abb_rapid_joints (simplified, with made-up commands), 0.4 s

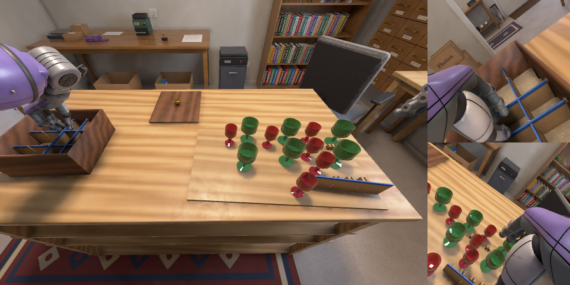R joints 90 112 -33 137 -81 71 -145, 345 -340 290, 0 0 -100, 100 0 0, 96, tips 15 -12 123, 21 106 124, 4 106 125, -13 107 122. L joints 131 55 -117 76 63 -92 114, 556 488 115, -2 7 -100, 3 -100 -7, 12, tips 15 -33 125, 24 -60 126, 6 -61 126, -10 -40 66. Torso joints 399. Base. Head 0 48. Camera 176 0 457, 67 0 -74, 0 -100 0
T_ROB_R: MoveAbsJ [89.7,112.2,-32.5,136.9,-80.6,70.8,-145.3], v10, fine, tool0;
T_ROB_R: g_MoveTo 96.0;
T_ROB_R: Set_thumb [14.9,-12.0,123.1];
T_ROB_R: Set_index [21.1,105.6,124.2];
T_ROB_R: Set_middle [3.9,106.3,125.3];
T_ROB_R: Set_ring [-12.6,106.7,121.6];
T_ROB_L: MoveAbsJ [130.7,54.5,-116.8,76.1,63.2,-92.3,114.0], v10, fine, tool0;
T_ROB_L: g_MoveTo 12.1;
T_ROB_L: Set_thumb [14.6,-33.4,124.8];
T_ROB_L: Set_index [23.8,-60.4,125.6];
T_ROB_L: Set_middle [6.1,-60.6,126.0];
T_ROB_L: Set_ring [-9.8,-40.2,65.9];
Set_torso [398.8];
Set_base [0.0,0.0,0.0];
Set_head [0.0,47.9];

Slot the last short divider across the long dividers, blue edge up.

T_ROB_R: MoveAbsJ [89.8,112.0,-33.1,137.0,-81.0,70.7,-145.2], v10, fine, tool0;
T_ROB_L: MoveAbsJ [137.4,56.0,-117.0,97.4,63.3,-97.7,117.7], v300, fine, tool0;
T_ROB_L: g_MoveTo 11.8;
T_ROB_L: Set_thumb [14.7,-33.3,124.8];
T_ROB_L: Set_index [23.7,-60.6,125.6];
T_ROB_L: Set_ring [-9.8,-40.3,65.9];
Set_torso [400.6];
Set_base [0.0,-0.2,0.0];
